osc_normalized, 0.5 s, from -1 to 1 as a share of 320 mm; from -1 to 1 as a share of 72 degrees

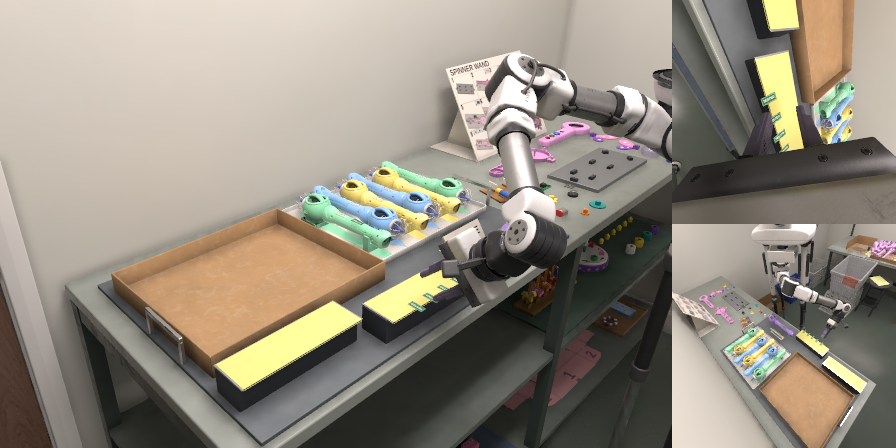R 648 392 119, 62 -39 -68, 58 -35 74, 34. Base. Camera 579 1234 663, 25 -85 -46, -96 -28 0

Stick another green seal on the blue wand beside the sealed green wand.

[-0.003, 0.032, -0.084, -0.017, -0.032, -0.002, 0.38, 0.000, 0.000, 0.000]
